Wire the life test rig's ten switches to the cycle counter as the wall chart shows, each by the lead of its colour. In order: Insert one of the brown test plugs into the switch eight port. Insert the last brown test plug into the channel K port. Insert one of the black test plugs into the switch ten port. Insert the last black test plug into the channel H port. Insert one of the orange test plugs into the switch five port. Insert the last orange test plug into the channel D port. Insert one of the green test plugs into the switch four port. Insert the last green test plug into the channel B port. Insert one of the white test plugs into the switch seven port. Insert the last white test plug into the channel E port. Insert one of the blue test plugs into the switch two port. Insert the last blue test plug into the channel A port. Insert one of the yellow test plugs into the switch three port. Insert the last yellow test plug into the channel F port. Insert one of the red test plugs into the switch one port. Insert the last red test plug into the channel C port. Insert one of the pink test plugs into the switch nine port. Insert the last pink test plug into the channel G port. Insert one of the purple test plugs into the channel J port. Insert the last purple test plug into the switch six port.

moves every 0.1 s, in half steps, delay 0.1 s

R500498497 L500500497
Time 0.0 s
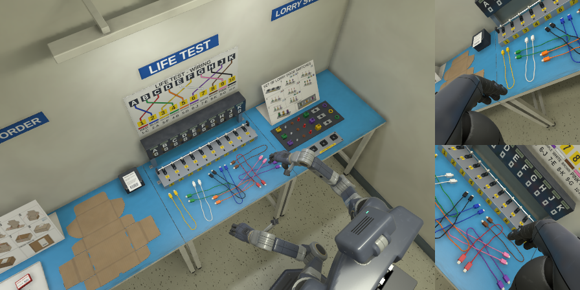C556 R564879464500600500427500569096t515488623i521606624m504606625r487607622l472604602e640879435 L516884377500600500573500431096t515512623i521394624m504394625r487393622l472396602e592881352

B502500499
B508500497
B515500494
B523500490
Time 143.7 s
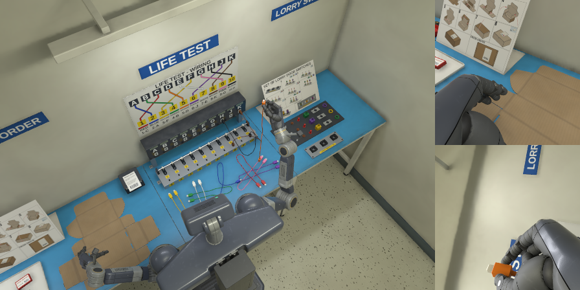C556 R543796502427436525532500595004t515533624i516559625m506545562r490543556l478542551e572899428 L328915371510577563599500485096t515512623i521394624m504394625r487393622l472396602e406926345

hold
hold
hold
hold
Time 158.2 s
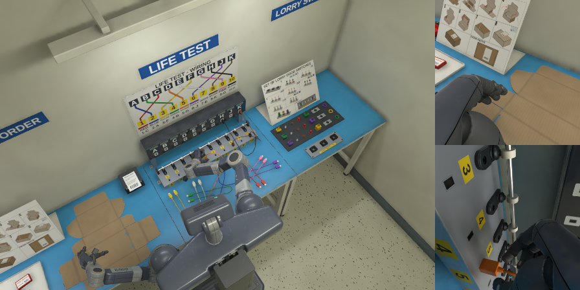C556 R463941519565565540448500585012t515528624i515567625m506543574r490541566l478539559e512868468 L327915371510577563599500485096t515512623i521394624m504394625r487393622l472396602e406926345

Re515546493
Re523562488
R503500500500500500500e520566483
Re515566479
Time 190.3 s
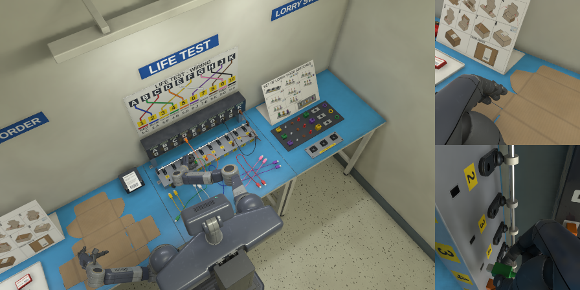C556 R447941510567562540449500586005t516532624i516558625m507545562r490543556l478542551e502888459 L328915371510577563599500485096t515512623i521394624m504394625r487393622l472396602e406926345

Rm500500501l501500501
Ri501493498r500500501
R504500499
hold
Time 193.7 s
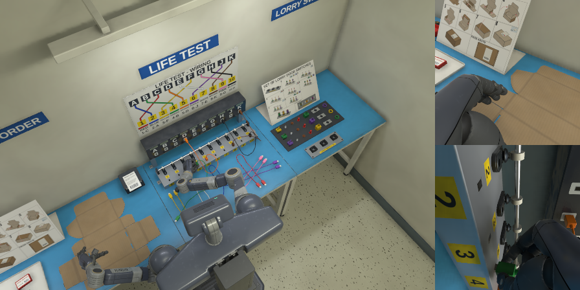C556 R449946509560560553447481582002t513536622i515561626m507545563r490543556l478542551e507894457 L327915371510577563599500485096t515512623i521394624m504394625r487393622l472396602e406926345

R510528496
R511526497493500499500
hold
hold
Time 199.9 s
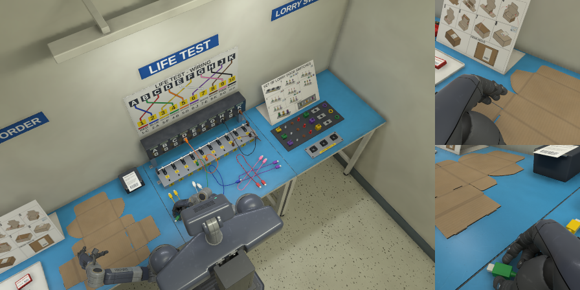C556 R423957429469577444413500549008t515530624i515564625m507543574r490541566l479539560e528929407 L327915371510577563599500485096t515512623i521394624m504394625r487393622l472396602e406926345

Ri500496500
Rt499503500i500496500
Rt500503499
Rt500509497i501491497m500500498r500500498l500500498
Rt501514495i502487495m500500497r500500497l501500497
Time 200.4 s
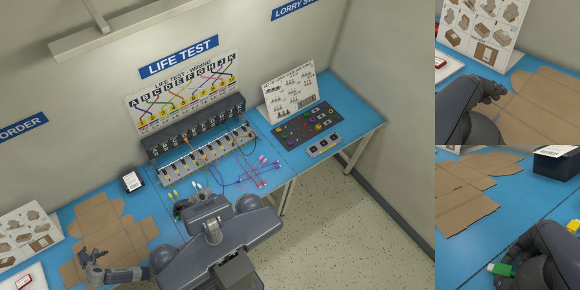C556 R423957429469577444413500549005t516532624i515561626m506543574r490541566l479539560e528929407 L327915371510577563599500485096t515512623i521394624m504394625r487393622l472396602e406926345

Rt500508498i501492497m500500497
Rt500506498i501495498m500500497r500500497l501501497
Rm500500497r500500497
Ri501494498m500500497l500500498
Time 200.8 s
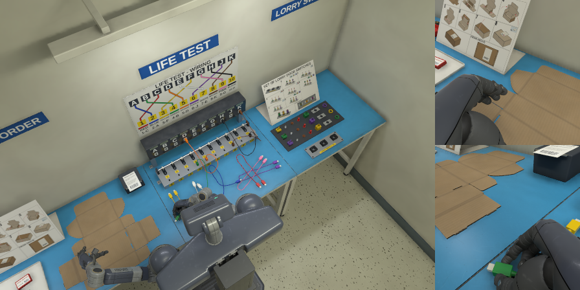C556 R423957429469577444413500549004t515533624i516561625m507544570r490541561l479540556e528929407 L327915371510577563599500485096t515512623i521394624m504394625r487393622l472396602e406926345

Rm500500497r500500497l500500498
hold
R503496500m500500497r500501498l500501498
R503484500
R503468500
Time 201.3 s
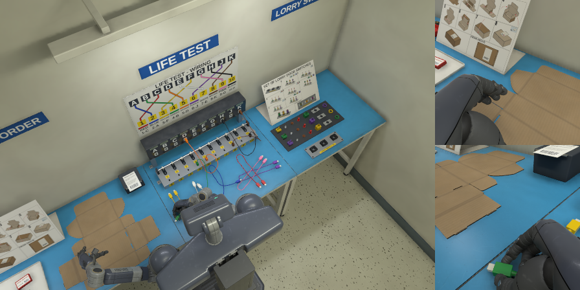C556 R423957429469577444413500549004t515533624i516561625m507544567r490541559l479540553e528929407 L327915371510577563599500485096t515512623i521394624m504394625r487393622l472396602e406926345

R504448499m500501498r499501499l500501499
R507430501496504501500
R513412507482516502500
R519400513466528500500
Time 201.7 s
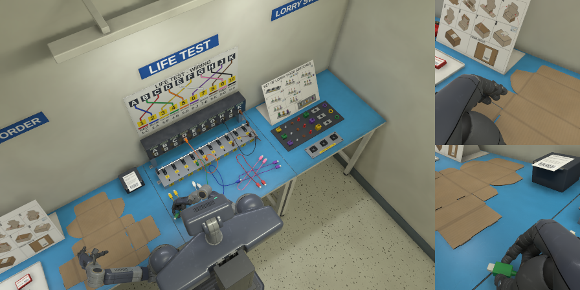C556 R423946429468576443413501550005t515533624i516561625m507545564r490542558l478541552e529929410 L327915371510577563599500485096t515512623i521394624m504394625r487393622l472396602e406926345

R521408524459536499500t501506499i501493498r500501499e506494520
R522426535456538499500t501508498i501491497m500500499l500500499
R520446551453538499500t501506499i501493498
R519462561453536499500i501494498
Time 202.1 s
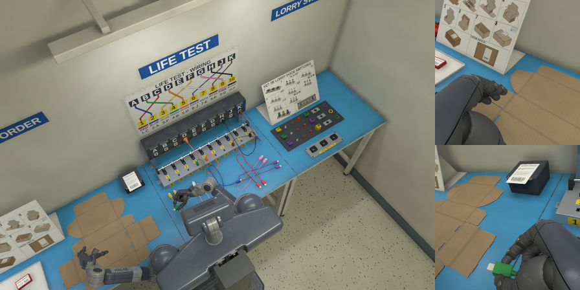C556 R427925434452558434429518568005t515533624i516561625m507545564r490543557l478541552e529928413 L327915371510577563599500485096t515512623i521394624m504394625r487393622l472396602e406926345

R516476563456538499500
R516486563456538499500
R513492564455538500500
R512496562456538499500
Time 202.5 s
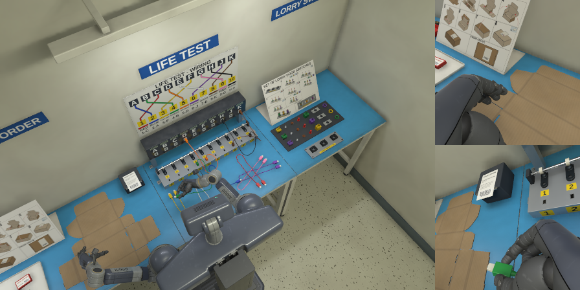C556 R430918450430532436453547575005t515533624i516561625m507545563r490543557l478541551e529927416 L327915371510577563599500485096t515512623i521394624m504394625r487393622l472396602e406926345

R511496561456538499500
R508496561456538499500
R505498561456540499500
R499498561456540499500t502507498
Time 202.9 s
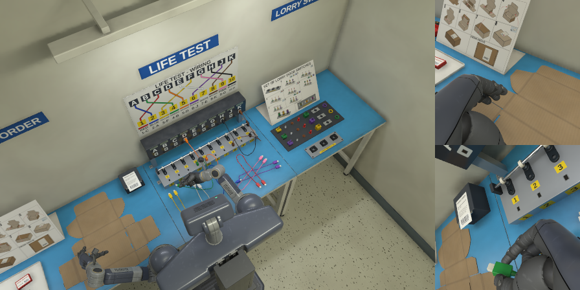C556 R431917463415515449472569567005t515533624i516561625m507545563r490543557l478541551e529926418 L327915371510577563599500485096t515512623i521394624m504394625r487393622l472396602e406926345

R495498562456538499500t502506498e499488533
R492500562456538499500t502507498
R487502565456540499500t501506498
R478502565456540499500t500507498i501492498
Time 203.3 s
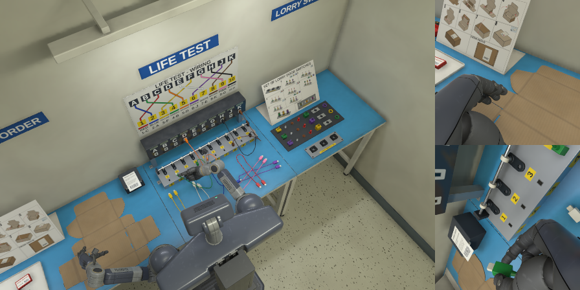C556 R429916478403502474490589545005t516533624i516561625m507545563r490543557l478541551e528924425 L327915371510577563599500485096t515512623i521394624m504394625r487393622l472396602e406926345

R470502568456538499500t500509497i502490497
R461502574456538499500t500511497i502489497r500500499
R457502578462534499500t501513496i502487496
R458500577472526500500t501514496i502485495e461456560
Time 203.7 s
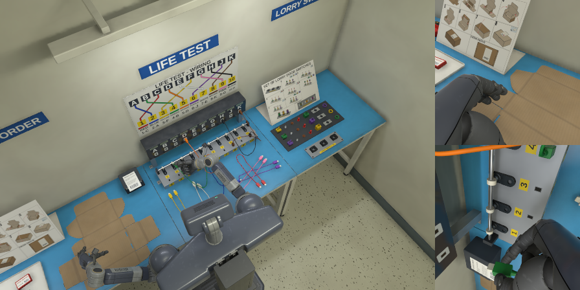C556 R422917496400498504499599514004t516533624i516561625m507545563r490543556l478541551e522918435 L327915371510577563599500485096t515512623i521394624m504394625r487393622l472396602e406926345

R467498563486516500500t501515495i502484494e469458548
R476498544494506500500
R485498530
R490498518t501513496i502487496
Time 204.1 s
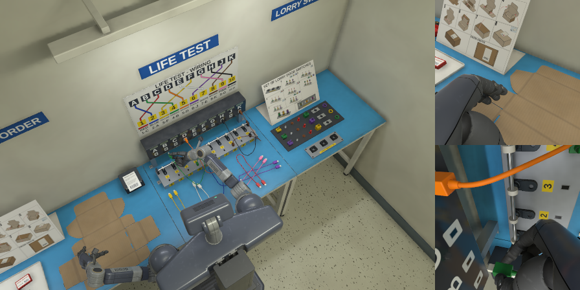C556 R414917510401500516500600500004t515534624i516560625m507545563r490543556l478541551e515910446 L327915371510577563599500485096t515512623i521394624m504394625r487393622l472396602e407926345

R496500510t501508498i501492498
Rt501506498i501493498
hold
hold
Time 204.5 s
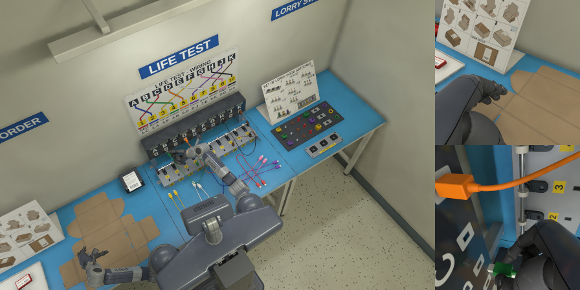C556 R412918513401500516500600500005t515533624i515561625m507545563r490543556l478541551e513908448 L327915371510577563599500485096t515512623i521394624m504394625r487393622l472396602e407926345

R500496503494500497500
R497494509490502496500
R494494509
R497498506499500499500
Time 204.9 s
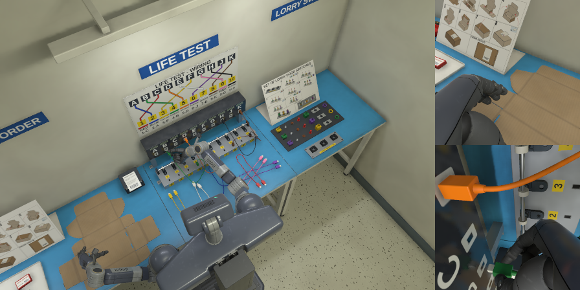C556 R411917515402502517502600495005t515533624i516561625m507545563r490543556l478541551e511906449 L327915371510577563599500485096t515512623i521394624m504394625r487393622l472396602e407926345

R500498503499500499500
hold
hold
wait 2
R500500503499500501500
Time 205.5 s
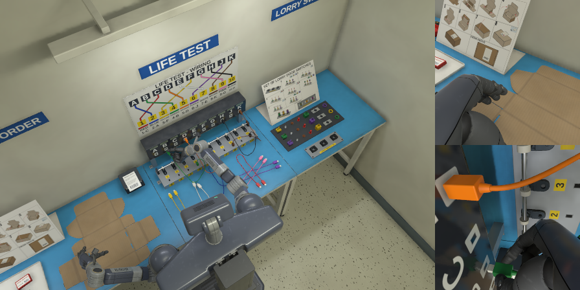C556 R411917516402503517502600494005t515533624i515561625m507545563r490543556l478541551e510904450 L327915371510577563599500485096t515512623i521394624m504394625r487393622l472396602e407926345

R499500504
R497498506497500500500
R497496509496500499500
hold
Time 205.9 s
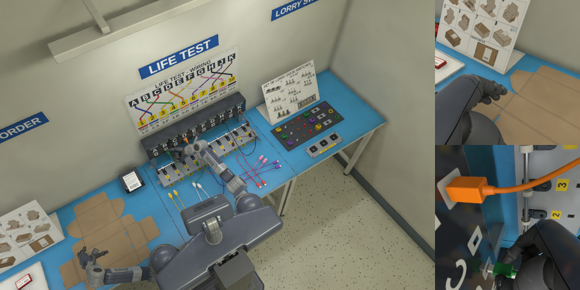C556 R410917517402503517502600493005t515533624i515561625m507545563r490543556l478541551e509903451 L327915371510577563599500485096t515512623i521394624m504394625r487393622l472396602e407926345

Rt501508499i501492498m500500501r500500501
R500498500t502509498i502490497
Rt502511497i502488496m499500500r500501500
Rt503512496i502486495
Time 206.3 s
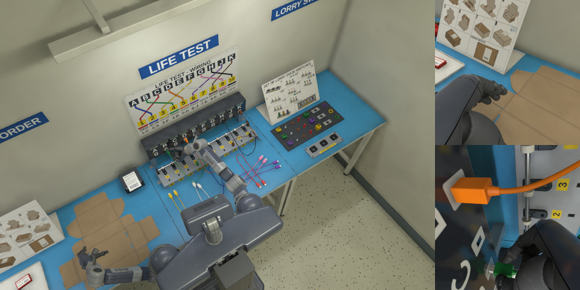C556 R410917517402504517502600492004t514534624i516561625m507545563r490543557l478541551e509902452 L327915371510577563599500485096t515512623i521394624m504394625r487393622l472396602e407926345

R499498501t503515495i503484494m500500499
R499498504499500499500i503483494
R497496509496500499500
R496494507496500499500t504515495
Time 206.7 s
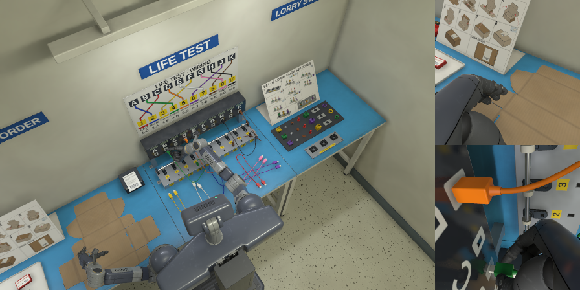C556 R410917518402505517503599491003t513534624i516560625m507545563r490543556l478541551e508902452 L328915371510577563599500485096t515512623i521394624m504394625r487393622l472396602e407926345

hold
hold
hold
R496494507497500497500t505519493i503480492
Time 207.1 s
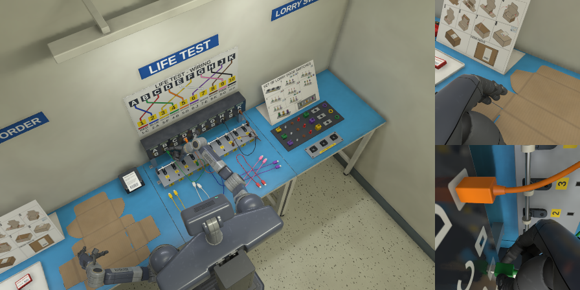C556 R410917518402506516504599489003t513534624i516561625m507545563r490543556l478541551e507900453 L328915371510577563599500485096t515512623i521394624m504394625r487393622l472396602e407926345

R494490509491500494500t507528488i506471486m500500501
R492488511487502493500t507530487i506469485
R487488516487502493500i506468484
R487488519491502494500t508529487
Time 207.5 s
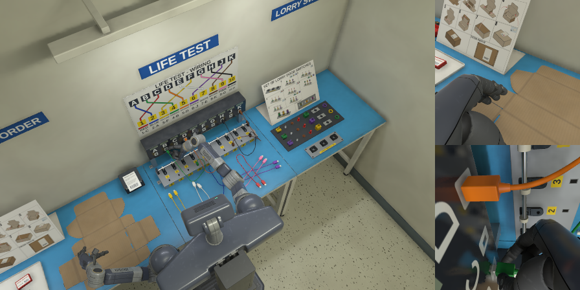C556 R409916519402512516509598481002t512536623i515561625m507545563r490543556l478541551e505896455 L328915371510577563599500485096t515512623i521394624m504394625r487393622l472396602e407926345

R486488517494502497500t507528487m500500499
R489488514
R489490511
hold
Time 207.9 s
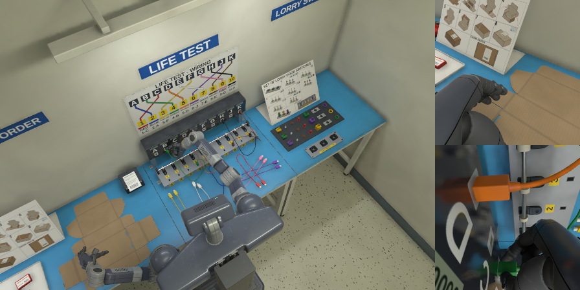C556 R408916520402516515512596476000t509539622i516563626m507545563r490543556l478541551e501891458 L328915371510577563599500485096t515512623i521394624m504394625r487393622l472396602e407926345

hold
hold
R494496506511500508500t505514495i502481493
R499500501521500513500t501500500i500499500
R501504496523502514500t500499500i500501500
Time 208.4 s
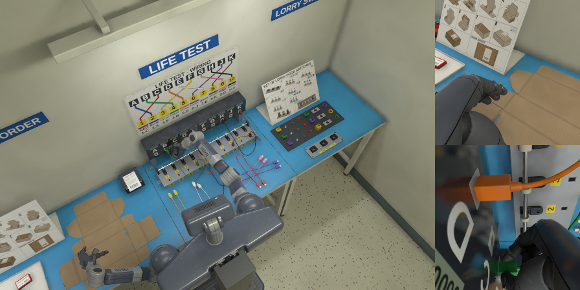C556 R408916520402513515510597479000t509539622i516563626m507545562r490543556l478541551e502892457 L328915371510577563599500485096t515512623i521394624m504394625r487393622l472396602e407926345

R504506493520502514500t500498500i501502500
R504506493511500508500t500498500i500503500
R503502494506500503500i500503500
Rt500500499i500501500
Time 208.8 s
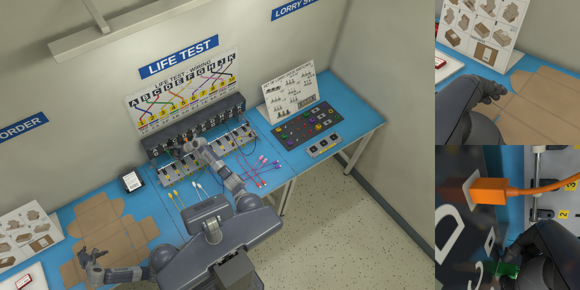C556 R408917520401503517502600492006t509534623i516566626m507545562r490543556l478541551e506900453 L327915371510577563599500485096t515512623i521394624m504394625r487393622l472396602e406926345

hold
R504500499
hold
Rt499502499
hold
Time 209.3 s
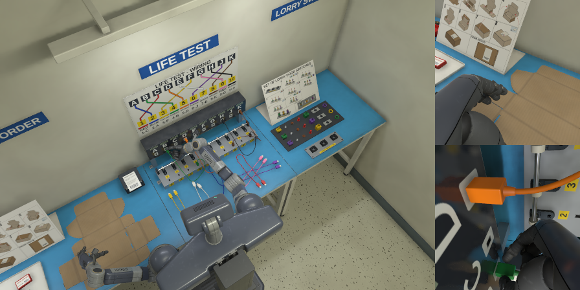C556 R409917520401503517502600493008t509533622i516567626m507545562r490543556l478541551e507901452 L327915371510577563599500485096t515512623i521394624m504394625r487393622l472396602e407926345

R510500498t500502499
R523500497
R538498490t500502500e530516495
R552494478t500503500
R560492456t502498502m500499504r500499502l501499502
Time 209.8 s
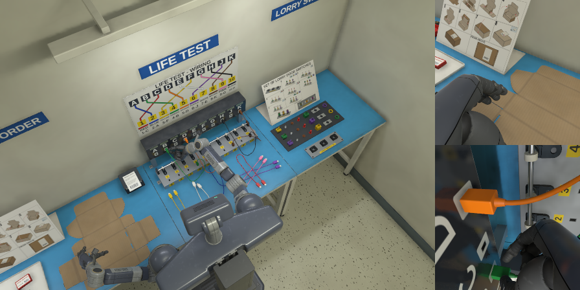C556 R413917519402503517502600493006t508534621i516567626m507545562r490543556l478541551e511903451 L327915371510577563599500485096t515512623i521394624m504394625r487393622l472396602e407926345

R564490429t504495502m500498507r500498506l501498505
R561492412504500499500t505494502m500499509r500499504l500499504
R553498406513502493500t504495501i499499499r500497504e543554430
R542504415525504488500t503497501m500500502r500499504l500500502e535546428
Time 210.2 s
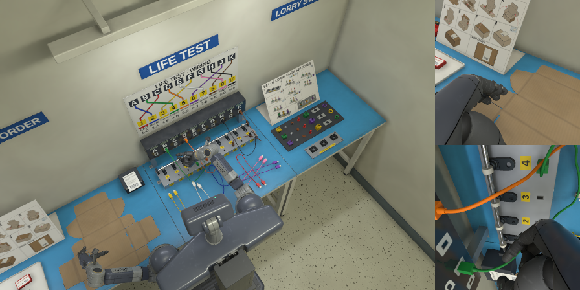C556 R427916505402503518502600494009t512531623i516567626m507543569r490542561l479540555e522915440 L328915371510577563599500485096t515512623i521394624m504394625r487393622l472396602e406926345

R535508433539504483500m499500502r500498503
R532512447549504478500m499500502r500500502
R531516457552502475500r500500502l500500502
R529518464551498471500m500501502
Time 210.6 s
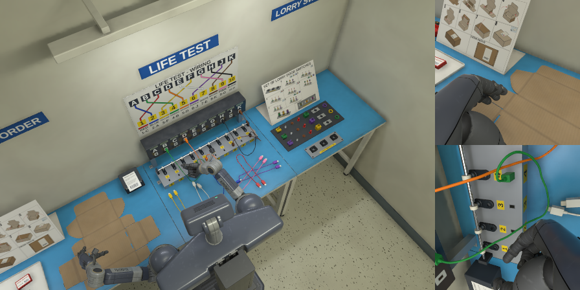C556 R435918489403510523516596521011t515528624i515566625m506543572r490540564l478540557e527924423 L327915371510577563599500485096t515512623i521394624m504394625r487393622l472396602e406926345

R528520469548496468500
R529522470545494466500l501500501
R529524473541492461500
R529524473533494454500
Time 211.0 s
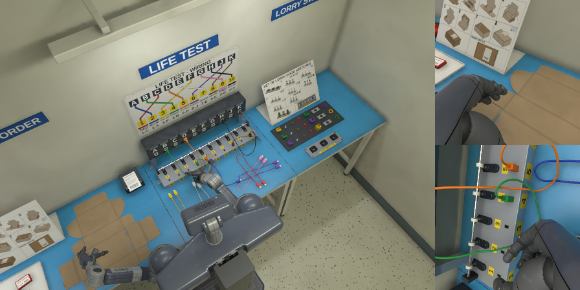C556 R442923482407525526536576555012t515528624i515566625m506544574r490540566l478540559e527929406 L327915371510577563599500485096t515512623i521394624m504394625r487393622l472396602e406926345

R529524476528496452500
R528526477522498449500
R528530477519504446500
R527532476518508447500
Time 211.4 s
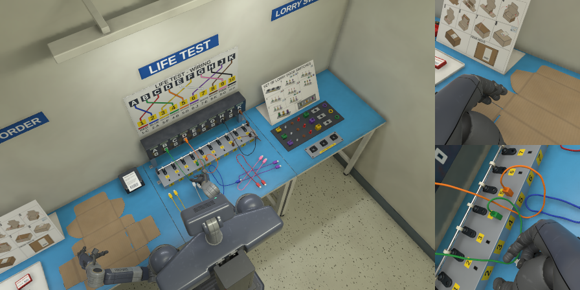C556 R449931476423555532558540571012t515528624i515566625m506544574r490540566l479540559e526930397 L327915371510577563599500485096t515512623i521394624m504394625r487393622l472396602e406926345

R524538476515512448500
R521544479515512453500e502500524
R518550484512510465500
R514552491507508479500
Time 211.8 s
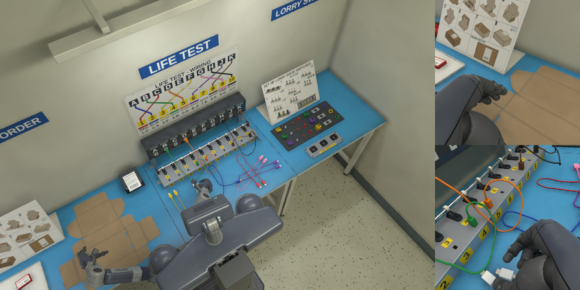C556 R454939472448573544571510569012t515528624i515566625m506544574r490540566l479540559e526930399 L327915371510577563599500485096t515512623i521394624m504394625r487393622l472396602e406926345

R506542494503504491500
R503526497
hold
R503502500
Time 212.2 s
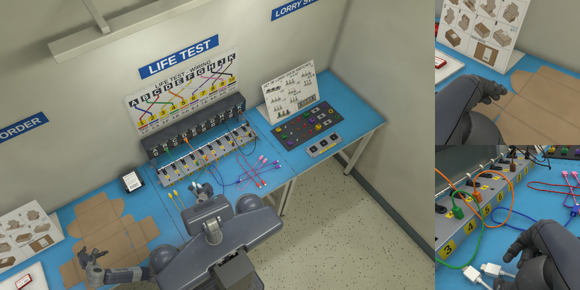C556 R456948471457576548574500567012t515528624i515566625m506544574r490540566l479540559e526930396 L327915371510577563599500485096t515512623i521394624m504394625r487393622l472396602e406926345

hold
hold
R497504514
R492510528
R493518530
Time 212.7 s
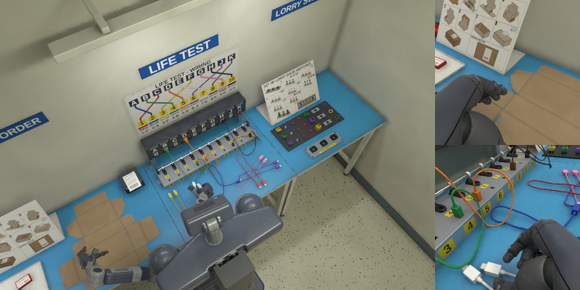C556 R455949472457576548574500567012t515528624i515566625m506544574r490540566l479540559e526930398 L327915371510577563599500485096t515512623i521394624m504394625r487393622l472396602e406926345

R495524523500502500500
R499524510
R501520501500500500500
R501516499
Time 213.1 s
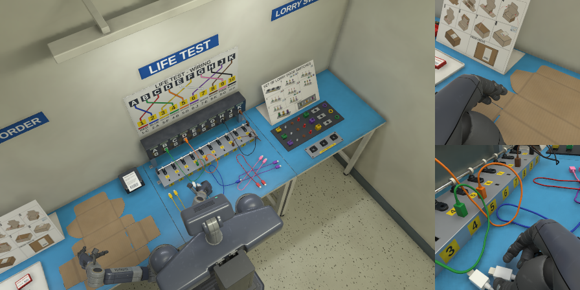C556 R454954477457576548575500566012t515528624i515566625m506544574r490540566l479540559e526930404 L327915371510577563599500485096t515512623i521394624m504394625r487393622l472396602e406926345

R503512500
hold
hold
R501500499
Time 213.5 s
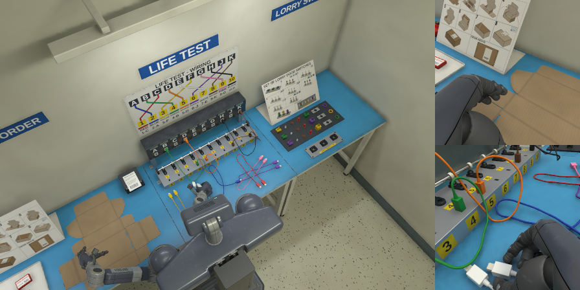C556 R454957477457577548575500566012t515528624i515566625m506544574r490540566l479540559e526930403 L327915371510577563599500485096t515512623i521394624m504394625r487393622l472396602e406926345

hold
Rt500504500i500497500
hold
Rt499504500i500496500
Rt499504500i500496500
Rt499504500i500496500
